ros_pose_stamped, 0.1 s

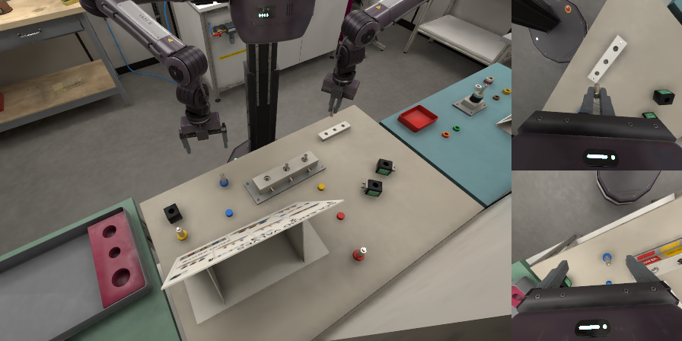R 442 -291 1003, 0 0 -100, 0 100 0, 110. L 349 178 1000, 0 0 -100, 63 78 0, 11. Base. Camera 1006 -223 1620, -58 9 -81, 18 98 -2
right_pose: {position: {x: 0.4425, y: -0.2914, z: 1.0033}, orientation: {x: 0.000, y: -1.000, z: 0.000, w: 0.001}}
right_gripper: {position: 0.1100}
left_pose: {position: {x: 0.3495, y: 0.1776, z: 1.0005}, orientation: {x: 0.335, y: 0.942, z: -0.002, w: 0.001}}
left_gripper: {position: 0.0105}
base: {forward: 0.0000, left: 0.0000, turn_left: 0.000}

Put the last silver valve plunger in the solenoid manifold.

right_pose: {position: {x: 0.4420, y: -0.2910, z: 1.0036}, orientation: {x: 0.000, y: -1.000, z: 0.001, w: 0.001}}
left_pose: {position: {x: 0.3490, y: 0.1779, z: 1.0007}, orientation: {x: 0.335, y: 0.942, z: -0.002, w: 0.001}}
left_gripper: {position: 0.0004}
base: {forward: 0.0007, left: -0.0006, turn_left: -0.001}
